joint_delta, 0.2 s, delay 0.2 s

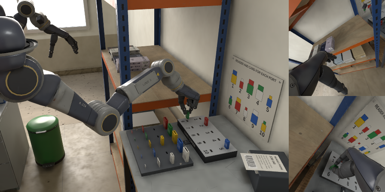R joints -15 50 2 53 -23 -71 35, 687 -110 63, 1 -1 -100, 94 -34 2, 0, tips 15 36 124, 16 55 126, 6 45 63, -10 43 56, -22 42 51. L joints -87 -60 135 130 76 -107 15, 326 355 259, 0 0 -100, -100 0 0, 96, tips 15 12 123, 21 -106 124, 4 -106 125, -13 -107 122, -28 -104 102. Torso joints 635. Base. Camera 66 -790 583, 46 77 -44, 85 -52 -2

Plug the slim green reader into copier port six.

R500492500509500506502500t502512496i502488496m500500500r500499500l501499501 B500500500
